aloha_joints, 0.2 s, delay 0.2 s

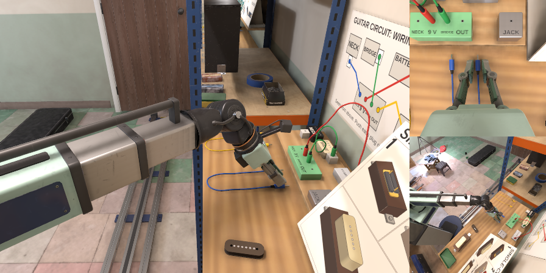R joints 72 89 86 93 -25 -59 43, 200 -741 39, -19 -58 -79, -95 31 0, 18. Torso joints 642. Base. Camera -258 -369 510, 79 -30 -53, -36 -93 -1
[1.262, 1.550, 0.086, 0.093, -0.434, -1.032, 0.753, 0.19, 0.642, 0.000, 0.000, 0.000]

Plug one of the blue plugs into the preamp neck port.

[1.260, 1.540, 0.086, 0.093, -0.437, -1.024, 0.759, 0.19, 0.642, 0.000, 0.000, 0.000]
